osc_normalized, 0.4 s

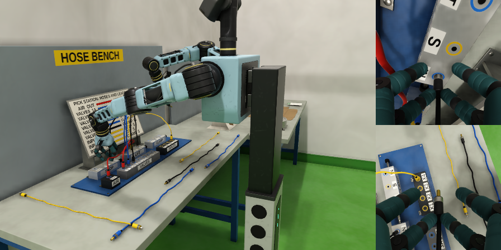R 463 -257 313, -13 -48 -87, -97 26 0, 40, tips 19 -28 131, 19 28 131, -19 10 132, -19 -9 132. L 630 48 79, 11 -30 -95, 94 35 0, 28, tips 19 23 131, 19 -20 131, -19 -10 130, -19 10 131. Base. Camera -300 1081 574, 42 -87 -25, -90 -43 -2

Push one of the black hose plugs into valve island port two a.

[0.005, 0.057, -0.012, 0.071, -0.016, -0.087, 0.28, 0.000, 0.000, 0.000, 0.000, 0.000, 0.000, 0.000, 0.000, 0.000, 0.000, 0.000, 0.000, 0.027, 0.111, 0.086, 0.007, 0.008, -0.015, 0.64, 0.000, -0.025, 0.000, 0.000, 0.012, 0.000, 0.000, -0.068, 0.005, 0.000, 0.066, 0.003, 0.000, 0.000, 0.000]
